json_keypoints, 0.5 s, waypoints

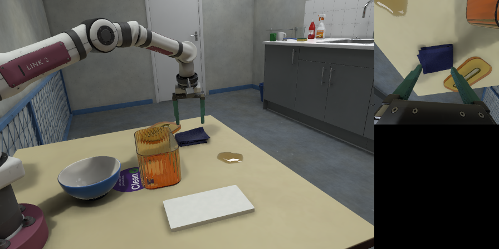R 588 -141 829, 22 11 -97, -42 91 1, 76. Camera -179 -524 1134, 83 43 -35, 44 -90 -7
{"arm": {"points": [561.9, -154.1, 945.2, 608.0, -184.8, 828.5, 567.9, -97.6, 829.2]}}

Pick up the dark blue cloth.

{"arm": {"points": [567.9, -153.5, 934.8, 616.2, -184.1, 818.8, 575.5, -97.2, 818.7]}}
